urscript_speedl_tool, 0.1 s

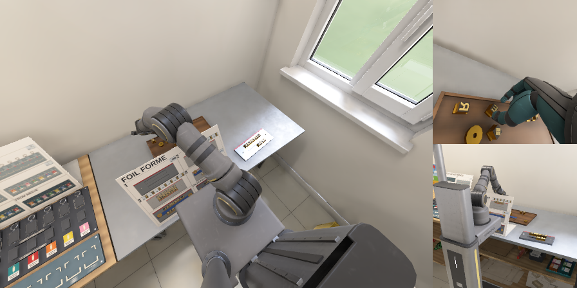R -316 705 523, 0 100 0, 7 0 100, 13, tips 13 21 105, 13 57 106, 6 36 62. Base. Head -34 58. Camera 766, 0 84 54, 100 0 0

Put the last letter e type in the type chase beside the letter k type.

speedl(in_tool([0.000, 0.000, 0.000, 0.00, 0.00, 0.00]), a=5)
rq_move(213)
set_thumb([0.000, 0.000, 0.000])
set_index([0.000, 0.000, 0.000])
set_middle([0.000, 0.000, 0.000])
set_base([0.000, 0.000, 0.00])
set_head([0.00, 0.00])
